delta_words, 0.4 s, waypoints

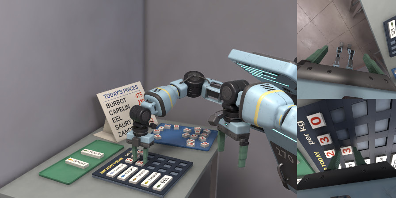R -33 699 1436, -1 100 0, 88 0 -48, 40. L 263 492 1043, 0 100 0, -34 0 94, 110. Base. Camera 741, 0 28 96, 100 0 0

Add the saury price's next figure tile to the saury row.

R right 12 up 27 away 48 ccw 1 L right 0 B500500500
